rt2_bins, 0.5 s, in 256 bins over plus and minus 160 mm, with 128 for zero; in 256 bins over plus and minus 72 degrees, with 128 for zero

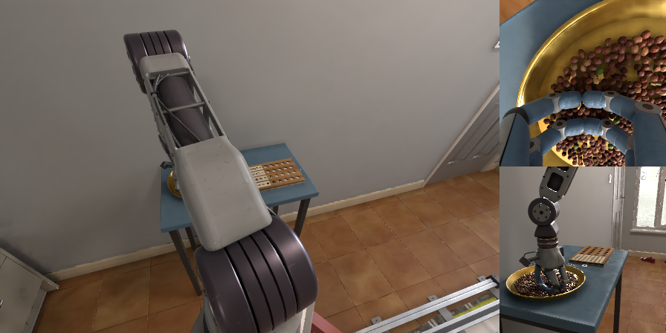R 656 -393 4, -5 -2 -100, 20 -98 1, 0, tips 18 -8 130, 18 8 130, -18 6 131, -18 -5 131. Head -69 42. Camera 173 112 706, 27 -70 -66, -93 -36 0

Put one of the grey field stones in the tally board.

0 128 128 143 128 128 128 255 128 128 128 128 128 128 128 128 128 128 128 128 128 128
